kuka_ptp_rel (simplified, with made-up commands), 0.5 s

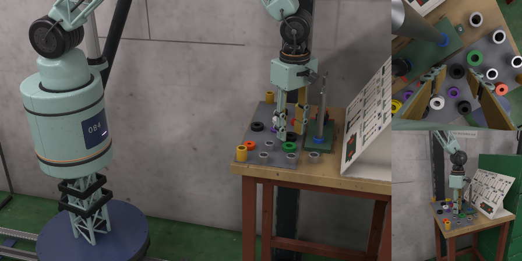R joints -12 46 98 0 36 40, 818 173 899, -1 0 -100, -46 -89 1, 59. Torso joints 144. Base. Camera 1267 -1086 1653, -47 73 -49, 86 51 -5

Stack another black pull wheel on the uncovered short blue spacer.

PTP_REL {A1 -0.01, A2 0.48, A3 -0.03, A4 -0.01, A5 -0.40, A6 0.02}
